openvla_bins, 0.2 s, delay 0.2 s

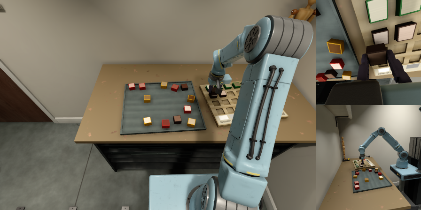R 281 -79 806, 0 63 78, 99 -10 8, 35. Base. Camera 662, 0 -63 -78

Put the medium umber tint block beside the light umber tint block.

162 124 137 128 128 126 1 128 128 128
